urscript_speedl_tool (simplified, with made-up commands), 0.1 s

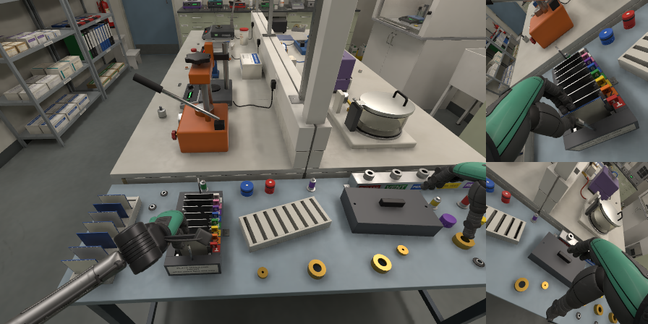R 411 373 291, -1 100 0, -4 0 100, 96, tips 15 -12 123, 21 106 124, 4 106 125, -13 107 122, -28 104 102. L -155 538 312, 6 100 8, 10 7 -99, 7, tips 14 -36 124, 23 -58 125, 6 -58 125, -10 -42 58, -22 -40 52. Base. Head -2 41. Camera 649, 0 66 75, 100 0 0

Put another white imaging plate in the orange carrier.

right: speedl(in_tool([0.000, 0.000, 0.000, 0.00, 0.00, 0.00]), a=5)
right: rq_move(0)
right: set_thumb([0.000, 0.000, 0.000])
right: set_index([0.000, 0.000, 0.000])
right: set_middle([0.000, 0.000, 0.000])
right: set_ring([0.000, 0.000, 0.000])
right: set_little([0.000, 0.000, 0.000])
left: speedl(in_tool([0.002, -0.001, -0.016, 0.00, 0.00, 0.00]), a=5)
left: rq_move(231)
left: set_thumb([0.000, 0.000, 0.000])
left: set_index([0.000, 0.000, 0.000])
left: set_middle([0.010, -0.008, -0.001])
left: set_ring([0.000, 0.007, 0.019])
left: set_little([0.007, 0.010, 0.018])
set_base([0.000, 0.000, 0.00])
set_head([0.00, 0.00])
